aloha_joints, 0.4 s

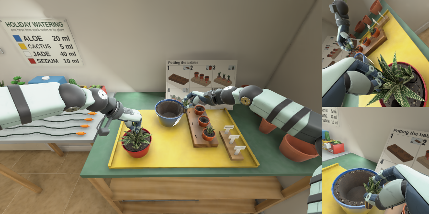R joints 107 50 76 86 31 -17 -35, 617 -149 151, -3 68 -74, 99 14 8, 10, tips 13 26 104, 20 50 105, 6 48 105, -8 36 47. L joints 140 32 44 107 22 -27 -73, 487 79 140, 5 3 -100, -33 94 1, 0, tips 14 -42 102, 22 -42 105, 5 -35 103, -8 -36 47. Torso joints 626. Base. Camera 140 -5 549, 76 -4 -64, -6 -100 0
[2.448, 0.559, 0.769, 1.869, 0.379, -0.476, -1.275, 0.00, 0.014, -0.042, 0.102, 0.022, -0.042, 0.105, 0.005, -0.035, 0.103, -0.008, -0.036, 0.047, 1.872, 0.879, 1.334, 1.506, 0.549, -0.293, -0.609, 0.13, 0.013, 0.026, 0.104, 0.020, 0.050, 0.105, 0.006, 0.048, 0.105, -0.008, 0.036, 0.047, 0.626, 0.000, 0.000, 0.000]

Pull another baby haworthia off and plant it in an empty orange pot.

[2.449, 0.560, 0.769, 1.870, 0.379, -0.476, -1.275, 0.00, 0.014, -0.053, 0.096, 0.018, -0.034, 0.102, 0.004, -0.031, 0.100, -0.008, -0.036, 0.047, 1.832, 0.812, 1.239, 1.084, 0.498, -0.563, -0.745, 0.00, 0.014, 0.044, 0.097, 0.019, 0.042, 0.102, 0.005, 0.038, 0.100, -0.008, 0.037, 0.047, 0.626, 0.000, 0.000, 0.000]
